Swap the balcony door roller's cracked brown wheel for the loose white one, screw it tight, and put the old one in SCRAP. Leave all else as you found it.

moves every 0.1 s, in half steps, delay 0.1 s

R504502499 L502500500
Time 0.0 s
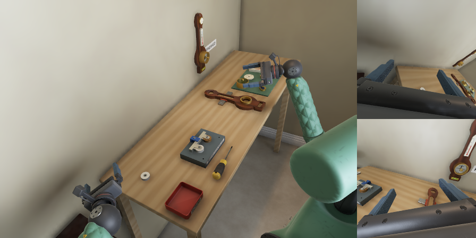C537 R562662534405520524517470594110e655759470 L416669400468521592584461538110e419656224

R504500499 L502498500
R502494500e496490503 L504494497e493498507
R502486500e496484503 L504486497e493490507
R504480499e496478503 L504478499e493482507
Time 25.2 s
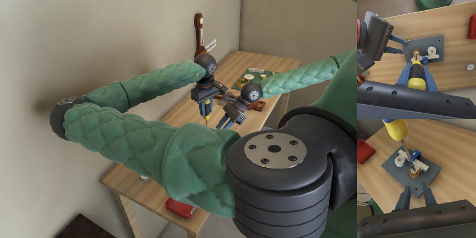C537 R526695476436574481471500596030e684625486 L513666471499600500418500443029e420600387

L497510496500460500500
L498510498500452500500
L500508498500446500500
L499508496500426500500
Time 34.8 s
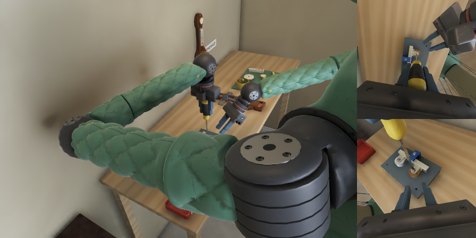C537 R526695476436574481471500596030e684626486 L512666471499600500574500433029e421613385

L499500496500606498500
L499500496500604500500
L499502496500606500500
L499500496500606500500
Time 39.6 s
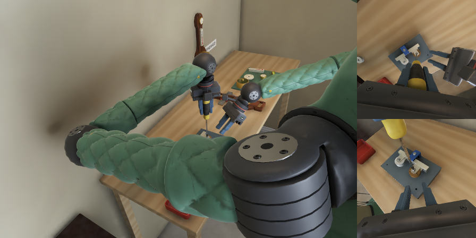C537 R526695476436574481471500596030e684626486 L512665471499600500600501507029e423620383

L499500496500608500500
L500500498500606500500
L499500496498604500500
L499500496500606500500
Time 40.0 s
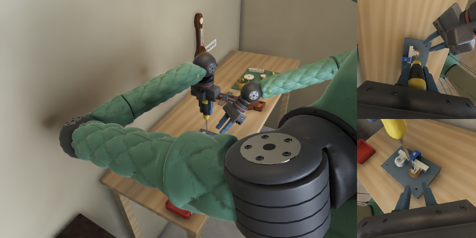C537 R526695476436574481471500596030e684625486 L512665471499600500574501433029e421613384

L499500496500606498500
L499500496500606500500
L501500496500604500500
L500500498500604500500
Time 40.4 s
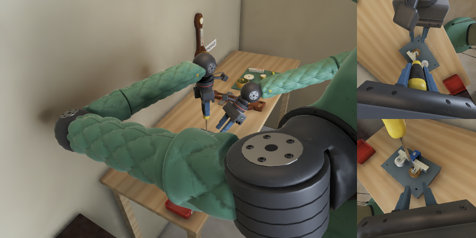C537 R526695476436574481471500596030e684625486 L512666471500600500504500400029e420607385

L500500498498604500500
L499500496498606500500
L499498496500608500500
L499502496500604500500
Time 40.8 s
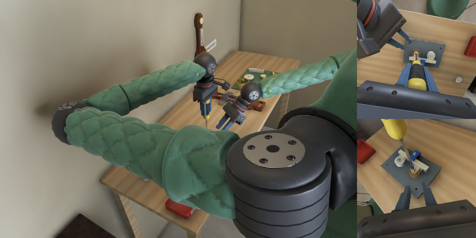C537 R526695476436574481471500596030e684625486 L512665471500600500431500428029e420602386

L499502496500598500500
L498504498500562500500
L500508498500520500500
L499508496
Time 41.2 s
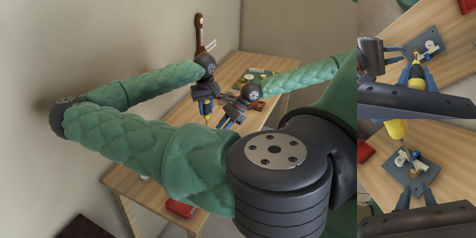C537 R526695476436574481471500596030e684625486 L512666471500600500401500485029e419599387

hold
hold
hold
L500504498500456502500
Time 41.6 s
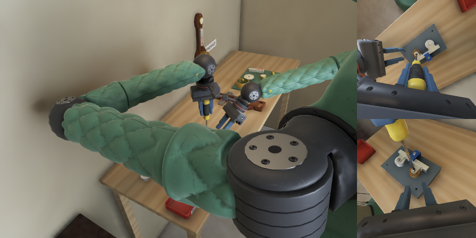C537 R526695476436574481471500596030e684626486 L512666471500600500401500486029e419599387

L499504496500410502500
L499504496500394500500e504522499
L499504496500390500500
L499504496500390500500
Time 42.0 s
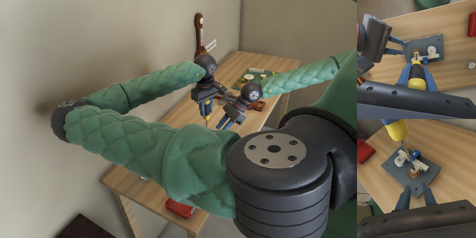C537 R526695476436574481471500596030e684626486 L512666471500600500421500439029e419602386

L499504496500392500500
L499504496500390500500
L499504496500392500500
L499504496500390500500
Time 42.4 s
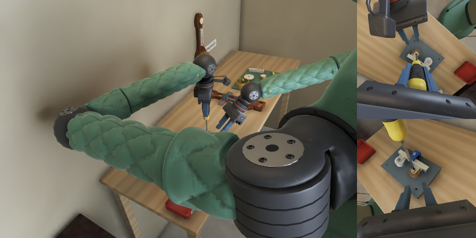C537 R526695476436574481471500596030e684626486 L513666471500600500490500401029e420607385

L500504498500390500500
L499504496500390500500
L499504496500390500500
L497504496500388500500
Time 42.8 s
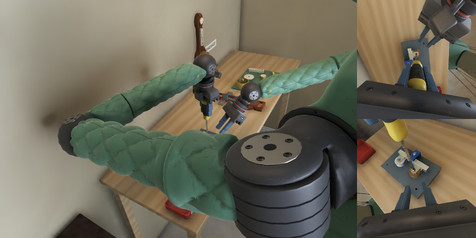C537 R526695476436574481471500596030e684626486 L513666471500600500565500424029e421613384

L499504496500388500500
L499504496500388500500
L497504496500390500500
L497504496500392498500
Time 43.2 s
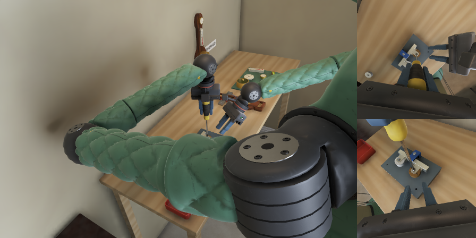C537 R526695476436574481471500596030e684626486 L513666471499600500600501506029e423622383

L497504496500392500500e512532498
L499504496500394500500
L499504496500392500500
L499506496500388500500
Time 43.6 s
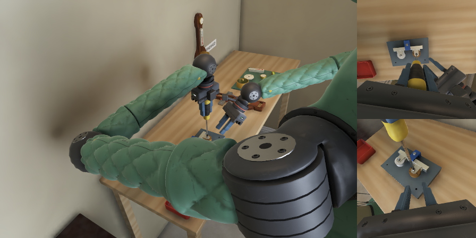C537 R526695476436574481471500596030e684626486 L512666471499600500573500569029e425627382

L497506496500390500500
L497506496502392500500
L499504496502400500500
L499500496500446500500e506508501
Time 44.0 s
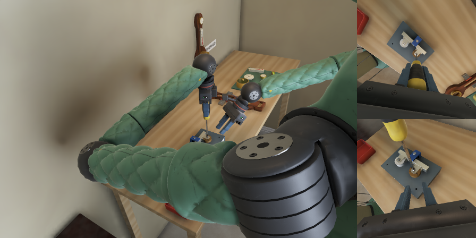C537 R526695476436574481471500596030e684626486 L512666471499600500498500600029e429636380

L499494496500494498500e489468508
L499492496500540498500e478444512
L499494496500570500500e482450513
L500498498500586500500
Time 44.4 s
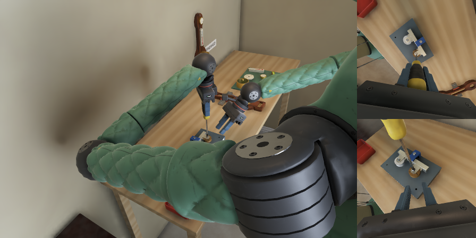C537 R526695476436574481471500596030e684625486 L512665471500600500489500599029e427632381

L500500498500594500500
L500500498500604500500
L499500496500606500500
L500500498500606500500
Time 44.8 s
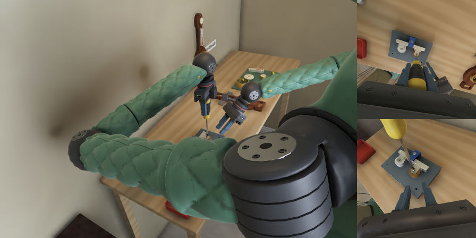C537 R526695476436574481471500596030e684626486 L512665471499600500557501582029e424624383

L500500498500606500500
L501500496500604500500
L499500496500606500500
L500500498500606500500
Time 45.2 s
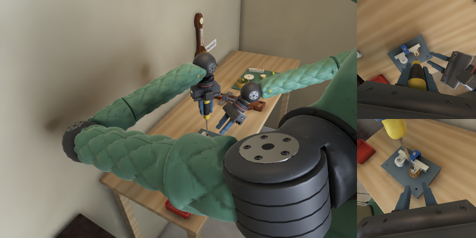C537 R526695476436574481471500596030e684626486 L512665471499600500599501517029e422617384

L502500498498604500500
L501498496498606500500
L499500496500606498500
L499500496500606498500
